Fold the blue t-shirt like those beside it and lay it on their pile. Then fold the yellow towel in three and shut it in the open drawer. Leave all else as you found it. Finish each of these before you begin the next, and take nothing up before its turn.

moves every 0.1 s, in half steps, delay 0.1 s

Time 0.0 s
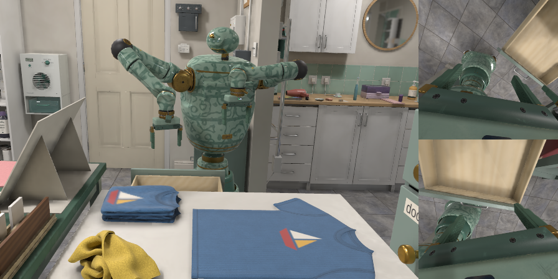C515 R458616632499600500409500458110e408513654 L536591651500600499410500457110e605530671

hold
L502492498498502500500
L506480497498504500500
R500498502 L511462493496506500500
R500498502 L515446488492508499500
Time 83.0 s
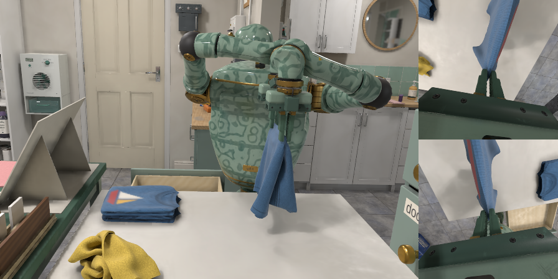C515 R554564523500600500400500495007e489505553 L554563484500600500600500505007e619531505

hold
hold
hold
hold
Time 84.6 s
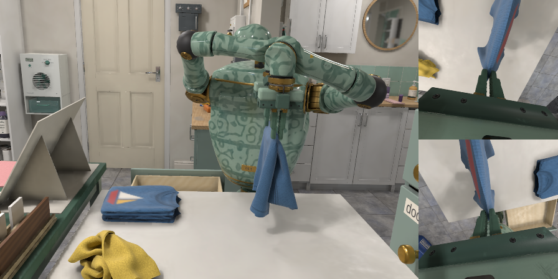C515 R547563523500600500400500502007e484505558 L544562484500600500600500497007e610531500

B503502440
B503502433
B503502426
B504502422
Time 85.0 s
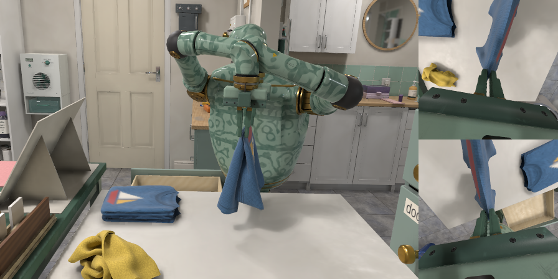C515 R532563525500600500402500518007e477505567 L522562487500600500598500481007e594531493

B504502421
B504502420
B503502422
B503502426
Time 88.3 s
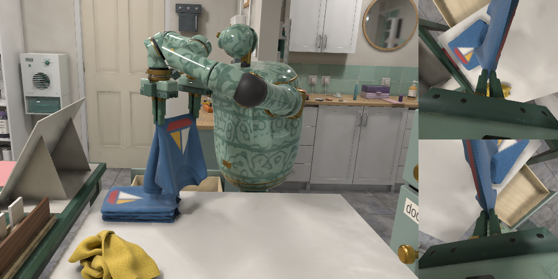C515 R490563544500600500420500560006e461505610 L466562514499600500580501440007e528531487

R499498506502484502500 L521500488502484502500
R497498506502482502500 L521498488502482502500
R498498504502480504500 L521498490502480502500
R498500504502480504500 L521498492502480502500
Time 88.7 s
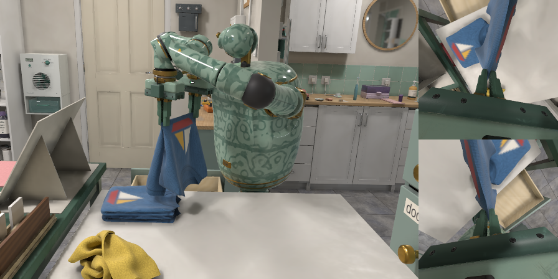C515 R490563545498600501413497549006e461506610 L470562512497600501587503450007e533531484

R500500504502482502500 L521498490502482502500
R498498504502482502500 L521498490500482502500
R498498504502480502500 L521498492500480502500
R498498504502480504500 L523498492502480502500
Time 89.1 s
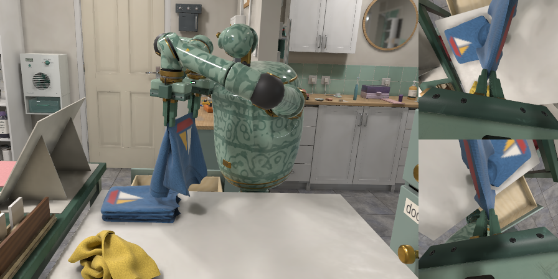C515 R489563546495600502407495537006e460507609 L474562510495600502593505463007e539531482

R498500502502480504500 L523498492502480502500
R496500500502480504500 L523500492502480502500
R496498500502480502500 L521500494500482502500
R496498500502480502500 L521498494500480502500
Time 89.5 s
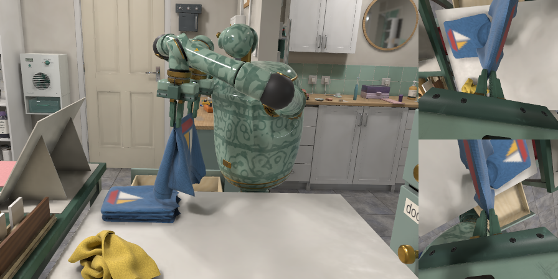C515 R489563546493600502403492523006e459508609 L479562508493600502597507477007e544530479

R498498500502480504500 L523498494500480504500
R498498500502482504500 L525498495502480504500
R496498500502482504500 L523498494502480502500
R496500498500480502500 L521498496500482502500
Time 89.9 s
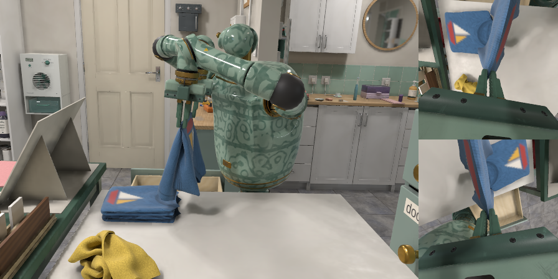C515 R488563546490600501401490509006e459509608 L483562507490599501599510491007e550530478

R496500498500482502500 L518498498500484502500
R496498500500484502500 L519498496500484502500
R498498500500488502500 L514500497500488502500
R500498500500492502500 L510500499500492500500
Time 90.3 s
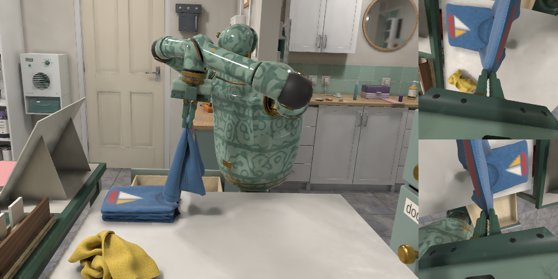C515 R487563545489599500401489496006e458511608 L487562506488599500599512503007e555529477

L506498501500496500500
hold
hold
hold
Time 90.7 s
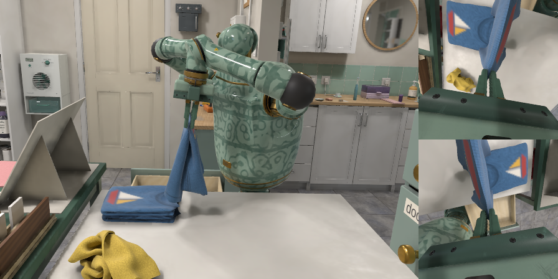C515 R487563545488599499401488494006e458511608 L488562506488599500599512505007e557529476

hold
hold
R500498502
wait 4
R500504502 L498502500
R498508502 L496508502
R496514500502498500500 L492514501
R494520499 L490520501500498500500
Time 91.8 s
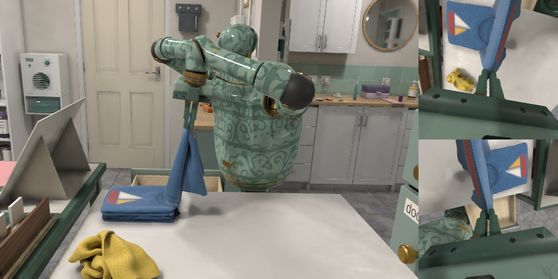C515 R486564545488599499401488494006e457512608 L488563506488599500599512505007e556530476

R492524501500498500500 L490524499
R490526501 L488526501500498500500
R488526501500498500500 L484524500
R484524500 L480522500
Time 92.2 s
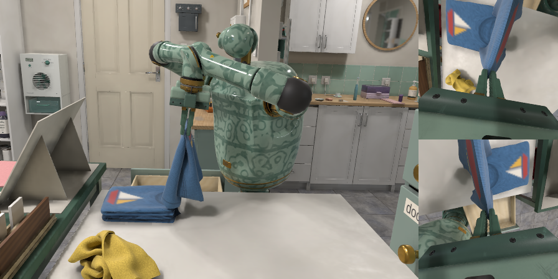C515 R485569545488599500401488493006e456515608 L485568506488599500599512507007e554533476

R478518500 L476520500
R476516500 L474518501
R474514501e486522503 L474514499
R472514501 L472514501
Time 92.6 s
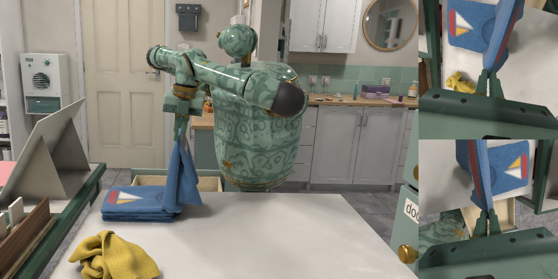C515 R480574545488599500401488493006e452520608 L479573506488599500599512507007e549536477

R472512499 L472514499
R472512499 L472512501
R472512501 L472512499
R472512501 L472514501
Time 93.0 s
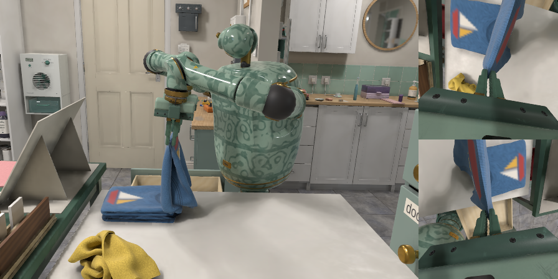C515 R474577545488599500401488493006e450523610 L474575505488599500599512507007e545537478

R472514499 L474516501
R472516499 L474516499
R474516499 L474516499
R474516499 L474516501
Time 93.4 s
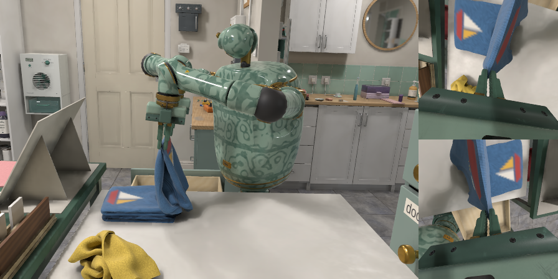C515 R468580544488599500401488493006e447526611 L468579505489599500599511507007e540539479

R474516501 L474516501
R476518502 L476518500
R476518500 L476518500
R476518498 L476518500
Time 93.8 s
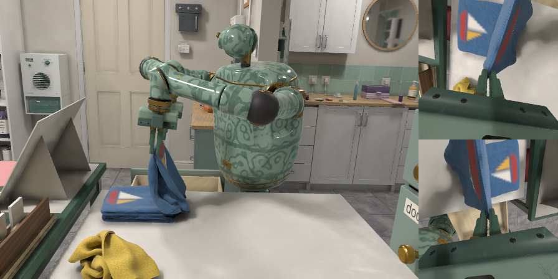C515 R462584544488599500401488493006e445530612 L462582505489599500599511507007e536542481

R476518500 L476520502
R476518502 L474520501
R474518501 L474518501
R476518500 L476518500
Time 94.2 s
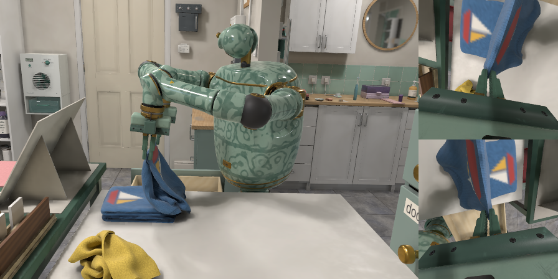C515 R457588544488599500401488493006e444534613 L457587505489599500599511507007e531545483

R476516498 L476518500
R476518500 L476518500
R478516500 L478516500
R482514500 L482514500
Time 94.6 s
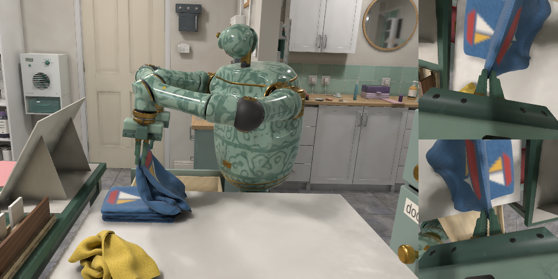C515 R452592544488599500401488493006e442537614 L452591505489599500599511507007e527547486

R486510501 L488510501
R490506501 L492506501
hold
L498500502
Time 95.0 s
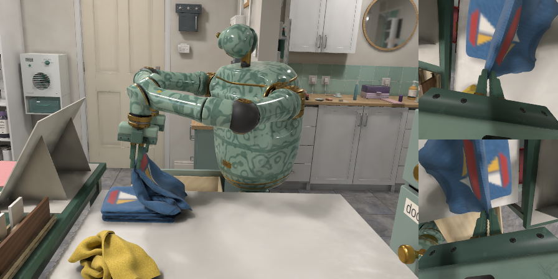C515 R448595544488599500401488493006e442540615 L448593504488599500599512507007e524549488

hold
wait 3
R498500500 L498500500
R494504499 L496504500
R490508501 L490508501
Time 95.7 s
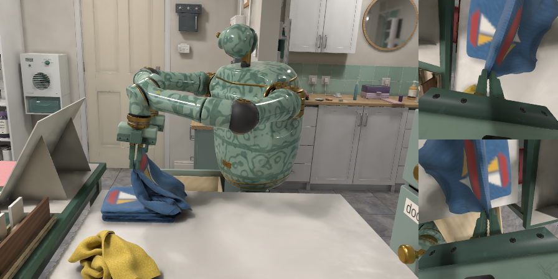C515 R448595544488599500401488493006e442540615 L448594505488599499599512507007e524549488

R486510501 L486510501500498500500
R482512500 L484512500
R482514500 L482516500
R480516500 L482516500
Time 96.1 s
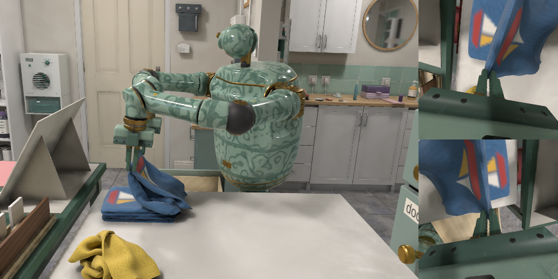C515 R445598544488599500401488493006e441542615 L445596504488599499599512507007e522550490

R480516500 L482516500
R480516500 L480514500
R480514500498498500500 L480516500
R480514500 L480516500500500502500
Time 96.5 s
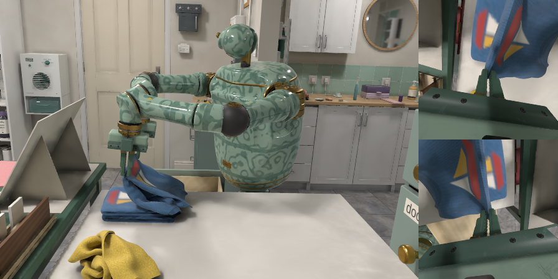C515 R441601544488599500401488493006e441545615 L441600504489599499599511507007e518552493

R480516500 L480516500
R482516498 L482516500
R482518498 L482516500
R484518500 L482518500
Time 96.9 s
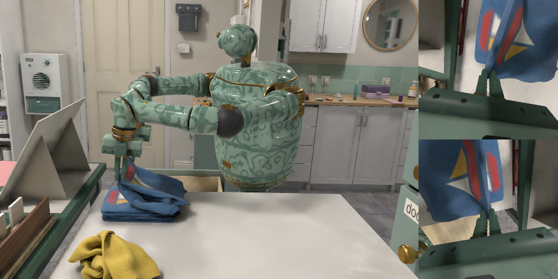C515 R436605543488599499401488492006e440548616 L437603504488599500599512507007e515555496

R484518500 L484520500
R484518500 L486520501
R484520498 L486520499
R486520499 L486520501
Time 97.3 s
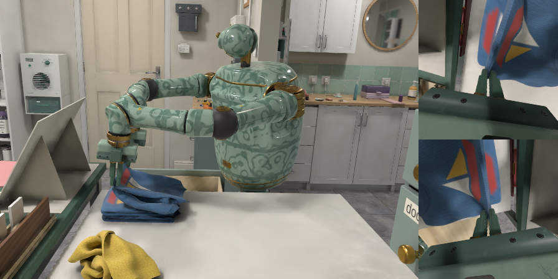C515 R433609543488599499401488492006e441551615 L433608504488599500599512507007e512557500

R486522501 L486520501
R486520501 L486520501
R486520501 L486522501
R488520499 L484520500
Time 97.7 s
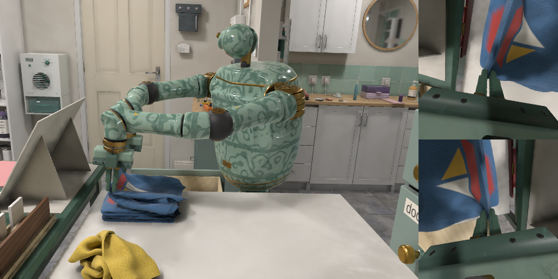C515 R429614543488599499401488492006e441554615 L430612504488599500599512507007e509559504

R488522499500500500500 L486520501
R488518501 L488518501
R490516501 L490516501
R492512501 L492512501
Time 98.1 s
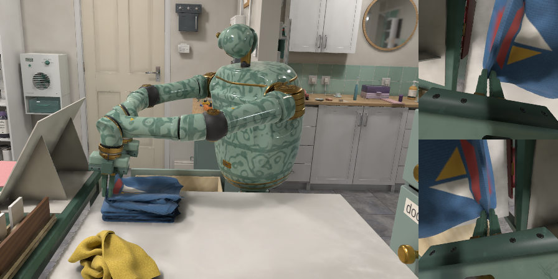C515 R427618543488599499401488492006e442557614 L427617504488599500599512507007e505560508

R494508499 L494508501
hold
L500500500
hold
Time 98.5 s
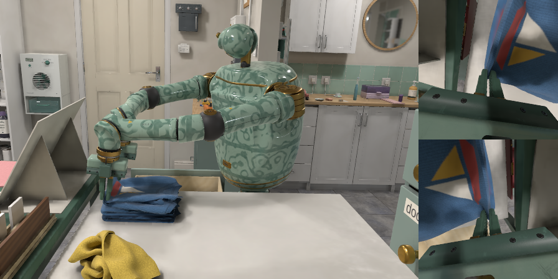C515 R425621543488599499401488492006e442558614 L425619504488599499599512507007e504561511

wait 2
R500504500500500498500 L500504500500500498500
R500508500500500496500 L498510502500500496500
R500512502501500494500 L498512502501500494500
R500512502499500494500 L500510502499500494500
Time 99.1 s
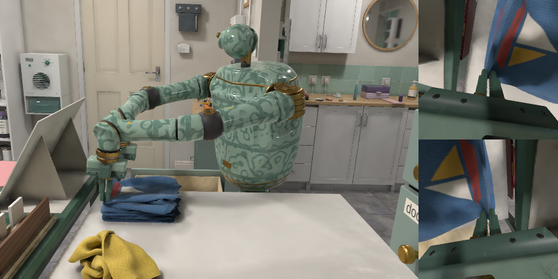C515 R425622543489599500401489492006e442559614 L425620504489599500599511507007e503561513

L500506502
hold
hold
hold
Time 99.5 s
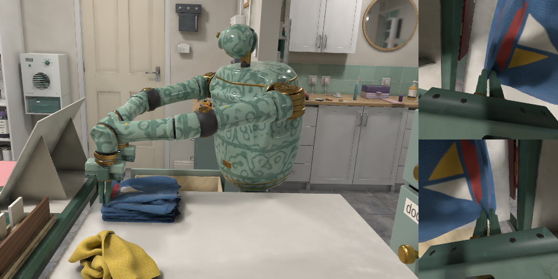C515 R425623543492600499401492492006e443560614 L425622504492600499599508507007e500561519

R500500500500500500520 L502500500500500500520
hold
hold
hold
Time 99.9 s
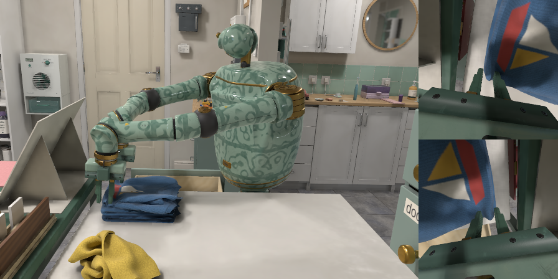C515 R425623543492600499401492493026e443560614 L425622504492600499599508507027e500561518

hold
hold
hold
R496494502 L496494500
R492488501502500502504 L490488499500500502504
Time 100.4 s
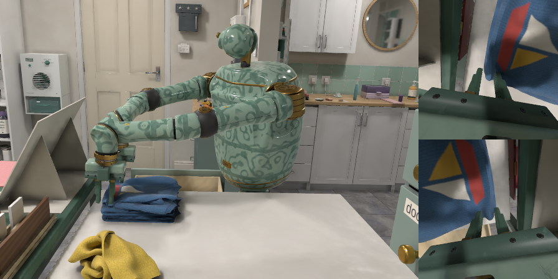C515 R425623543492600499401492492026e443560614 L425622504492600499599508507027e500561518

R486480501 L486482501500500504500e476476558
R486478499500500504500 L492484501e477480550
R490484501 Le487490527
R496494502
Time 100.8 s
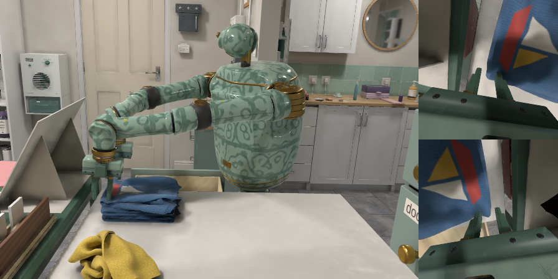C515 R422620543490600499401490493030e443558613 L423619504491600500599509507031e496557527

hold
hold
hold
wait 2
R502492500502500502500 L498492500502500502500e514508459
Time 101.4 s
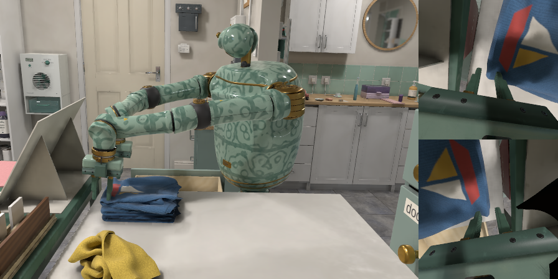C515 R422619543490599499401490492030e443558613 L423619504491600499599509507031e496557528

R502484500502500504504 L500482500502500504504e530514425
R504474498499500506500 L502468496499500508500e537510417
R506466501499502508504 L504462500499500510503e533500433
R510458503499500510500 L504454502501500512500
